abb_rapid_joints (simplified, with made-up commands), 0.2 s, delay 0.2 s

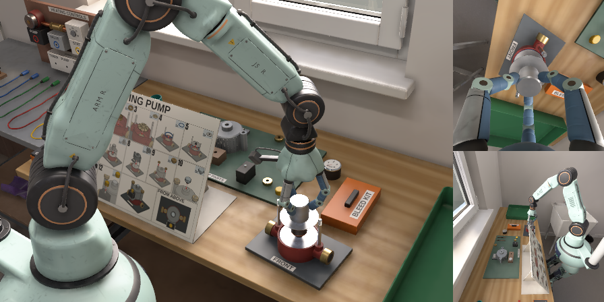R joints 41 21 114 8 40 -41, 325 -287 150, 0 0 -100, 100 -9 0, 37, tips 0 -26 146, 23 13 146, -23 13 146. Torso joints 280. Base. Camera -443 -704 936, 63 50 -59, 57 -82 -7
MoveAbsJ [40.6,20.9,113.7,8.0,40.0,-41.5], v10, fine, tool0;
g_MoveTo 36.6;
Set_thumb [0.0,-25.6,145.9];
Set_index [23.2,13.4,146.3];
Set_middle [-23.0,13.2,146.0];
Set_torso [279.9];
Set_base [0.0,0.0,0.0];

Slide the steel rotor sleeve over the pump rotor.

MoveAbsJ [40.5,21.3,113.7,7.9,39.4,-41.3], v10, fine, tool0;
g_MoveTo 21.7;
Set_thumb [0.0,-10.5,139.7];
Set_index [2.4,0.6,135.6];
Set_middle [-3.3,2.3,136.2];
